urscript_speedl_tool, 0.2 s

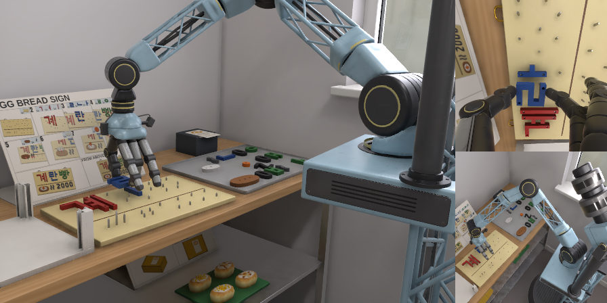R -269 417 1317, 0 100 0, 69 0 -72, 56, tips 0 -41 176, 30 108 169, 0 39 178, -30 116 165. Camera 490, 1 25 97, 100 -3 0

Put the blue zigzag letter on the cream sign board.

speedl(in_tool([-0.036, -0.002, 0.054, -0.01, -0.01, -0.15]), a=5)
rq_move(185)
set_thumb([0.000, 0.000, 0.000])
set_index([0.000, 0.000, 0.000])
set_middle([0.000, 0.000, 0.000])
set_ring([0.000, 0.000, 0.000])
